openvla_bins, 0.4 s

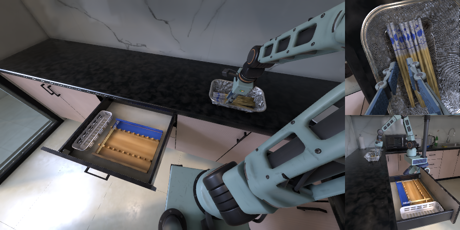R 317 -89 638, 8 36 93, 29 -90 33, 22. Base. Camera 1349, 0 -58 -81

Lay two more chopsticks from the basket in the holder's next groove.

129 133 141 128 128 128 40 128 128 128
